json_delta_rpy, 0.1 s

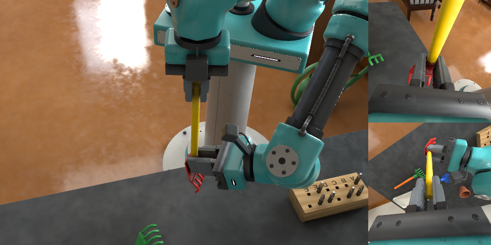R 680 58 1087, 0 1 -100, -27 96 1, 13. L 679 66 901, 0 -95 -30, -100 0 0, 17. Camera 1173 196 1544, -66 -21 -72, -31 95 1

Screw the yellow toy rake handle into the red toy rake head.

{"right": {"rotation": {"roll": -0.2, "pitch": 0.2, "yaw": -11.1}, "grip": 0.09}, "left": {"grip": 0.00}}
